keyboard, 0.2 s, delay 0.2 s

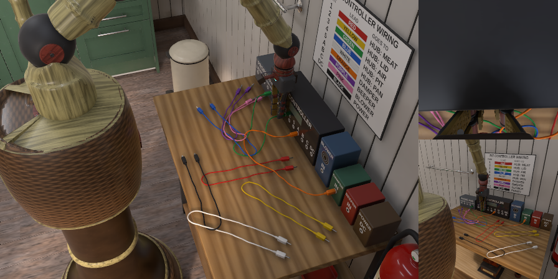R 222 1030 1150, 0 100 0, 31 0 -95, 12. Base. Camera 1088, -2 71 70, 100 3 0

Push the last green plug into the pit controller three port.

> z10
